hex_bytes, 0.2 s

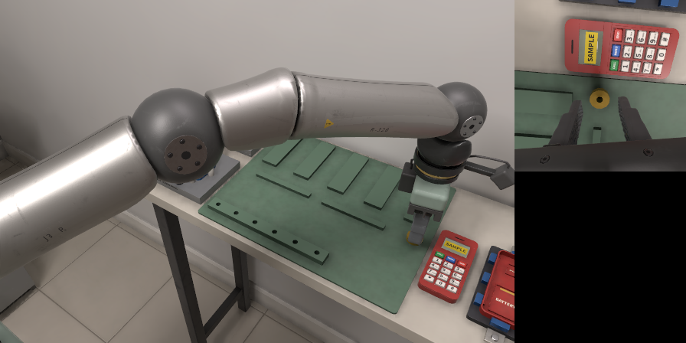R 249 544 474, 0 100 0, -41 0 -91, 42. Base. Camera 1439, -2 66 75, 100 4 0

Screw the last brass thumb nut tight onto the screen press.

8027FA8348008008009DF800800800
